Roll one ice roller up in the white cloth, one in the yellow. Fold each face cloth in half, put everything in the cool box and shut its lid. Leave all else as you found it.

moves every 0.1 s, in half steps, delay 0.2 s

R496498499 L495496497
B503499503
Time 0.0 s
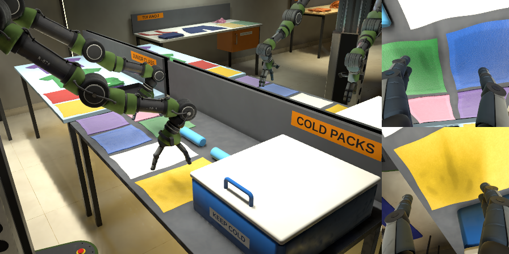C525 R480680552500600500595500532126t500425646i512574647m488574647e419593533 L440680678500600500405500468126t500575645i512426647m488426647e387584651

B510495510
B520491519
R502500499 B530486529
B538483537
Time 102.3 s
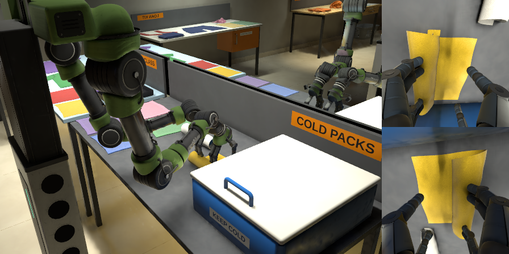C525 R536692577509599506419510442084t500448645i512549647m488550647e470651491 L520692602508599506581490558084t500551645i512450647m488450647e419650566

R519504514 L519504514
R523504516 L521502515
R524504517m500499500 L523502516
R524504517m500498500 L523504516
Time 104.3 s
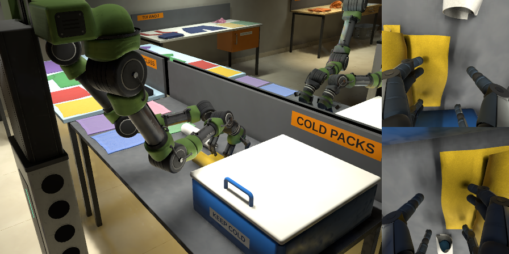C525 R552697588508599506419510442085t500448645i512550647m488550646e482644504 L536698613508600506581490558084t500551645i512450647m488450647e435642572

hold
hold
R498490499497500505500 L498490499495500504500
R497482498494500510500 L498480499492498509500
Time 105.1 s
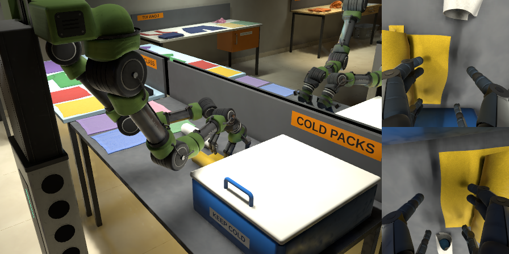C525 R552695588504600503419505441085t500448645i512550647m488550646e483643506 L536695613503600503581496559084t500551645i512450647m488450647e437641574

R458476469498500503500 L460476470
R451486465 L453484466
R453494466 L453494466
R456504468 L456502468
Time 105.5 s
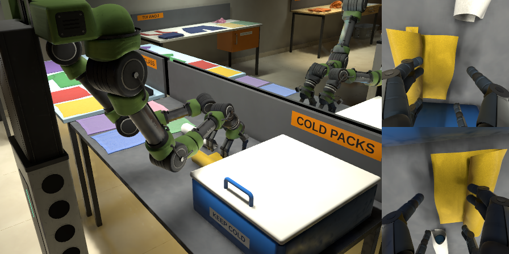C525 R547691585500600500419500441085t500448645i512550647m488550646e482643505 L531691610501600500581500559084t500551645i512450647m488450647e435642573

R465512473 L464512475
R473518479 L472518480
R482516487 L482516487
hold
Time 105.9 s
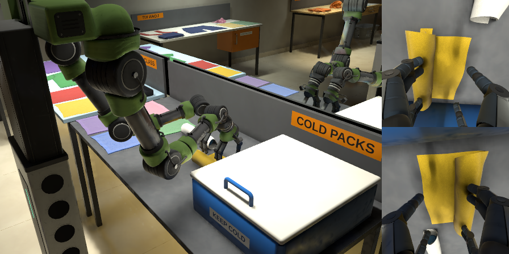C525 R540691580500600500419500441085t500448645i512550647m488550646e477647500 L525691605501600500581500559084t500551645i512450647m488450647e429646570

hold
R498500499
Ri500500499
Lm500500499
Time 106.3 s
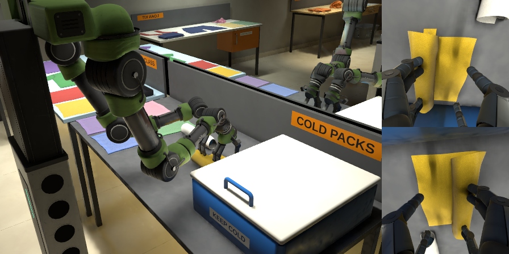C525 R539693579500600500419500441085t500448645i512550647m488550646e476648498 L523693604500600500581500559084t500551645i512450647m488450647e427647569

L498502499
R498502499
R498504499m500501500 L498504499
hold
R502504501 L502504501m500500501
R509502505i500499501 L507502507
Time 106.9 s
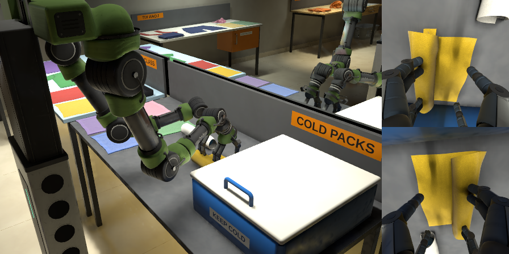C525 R539693579500600500419500441085t500448645i512551646m488550646e476648498 L523693604500600500581500559085t500551645i512450647m488450646e427647569

R514502508 L514502511
R518504513 L518504513m500501500
R519504514i500498501m500499501 L518504513i500501500
R519504514 L518504513
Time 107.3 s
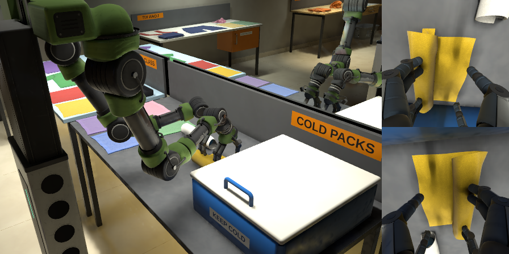C525 R540693580499600500419499441086t500448645i512552646m488551646e477647499 L524693605500600499581500559085t500551645i512449647m488449647e428646570

R518504513i500497501 L519504514i500502500
R518506513 L519504514m500501500
R518506513 L518504516m500501500
R518506513i500498500 L517504515
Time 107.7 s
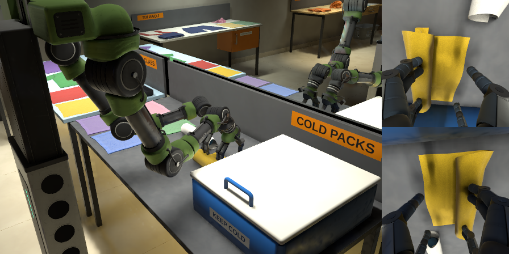C525 R543693582499600499419499441086t500448645i512551647m488551647e479645502 L528693607500600499581501559085t500551645i512449646m488449646e431644571

R518506513 L517504515
R518504513 L518502513
R516504512i500501500 L518502513
R516504512m500502500 L518504513
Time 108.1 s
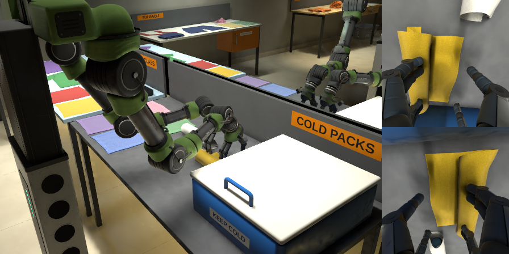C525 R546694584499600499419499441083t500448645i512549647m488549647e482644504 L531694609500600499581500559084t500551645i512451646m488450646e434643572

R518504513 L516506512i500499500
R518504513 L518506513
R518504513 L517510511
R516506512 L517510511
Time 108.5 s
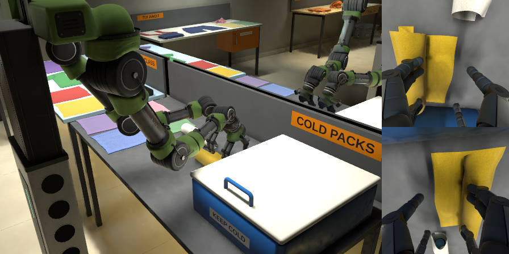C525 R549695586499600500419499441084t500448645i512549647m488550647e484642506 L534695612500600500581500559084t500551645i512450646m488450646e437641574

R513506510 L514510508
R509506505
hold
hold
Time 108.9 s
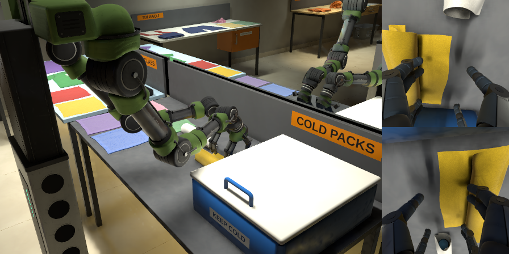C525 R552696589500600500419500441084t500448645i512549647m488550647e486640509 L537697614500600500581500559084t500551645i512450646m488450646e440639575

hold
R497486498 L498486499
R495476497501500498500 L496476500
R491468492 L491466495502500501500
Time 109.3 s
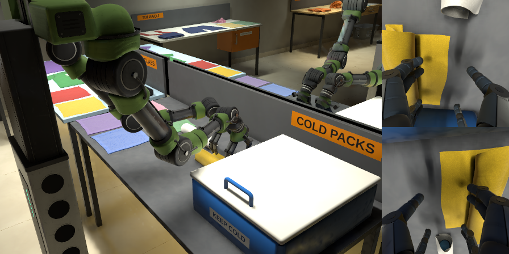C525 R553696589500600500419500441084t500448645i512549647m488550647e486640509 L537697614500600500581500559084t500551645i512450646m488450646e441638575

R482468487 L485464491
R473472479 L474470481
R465482473 L464478475
R461492471 L458490469
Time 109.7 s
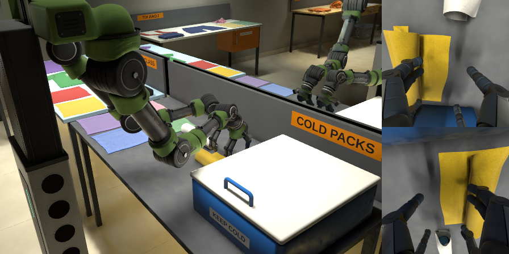C525 R551692588501600501419501441084t500448645i512549647m488550647e485641508 L536692614500600500581500559084t500551645i512450646m488450646e440639575

R460502473 L460498470
R467510477 L465510476
R474518481 L473518483
L483516489
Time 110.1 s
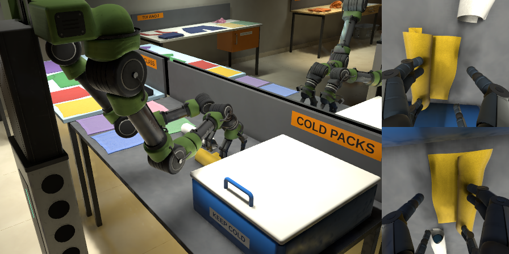C525 R546691584501600501419501441084t500448645i512549647m488550647e481644504 L530691609500600501581500559084t500551645i512450646m488450646e434643572

R491510495
R497502498
Lm500499500
Ri500501499
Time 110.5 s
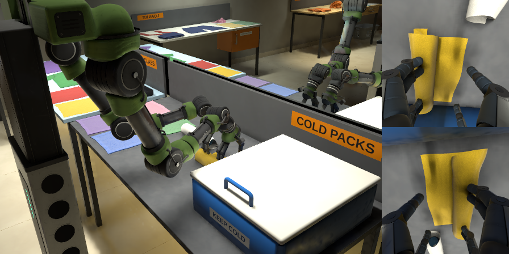C525 R543693582500600500419501441085t500448645i512550647m488550647e479646501 L528693608500600500581500559084t500551645i512450646m488450646e431645571

hold
R500502500 L498502499
R500504500 L498504499
R498506499m500500499 L498506499
R498506499 L498508499m500499501
R502506501i500499501m500498500 L502508501i500500501
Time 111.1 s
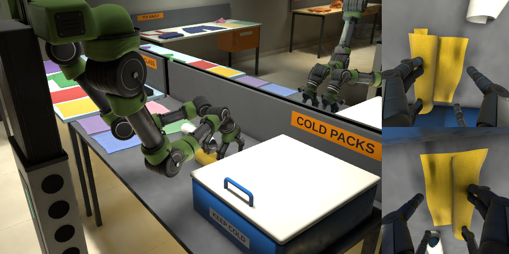C525 R543693582500600500419500441086t500448645i512551646m488551647e479646501 L527693607500600500581500559084t500551645i512450646m488450646e431644571

R507506504 L507508504m500500501
R512506507 L510508506i500501501
R514508508 L514508508
R514508508i500497501 L513508510
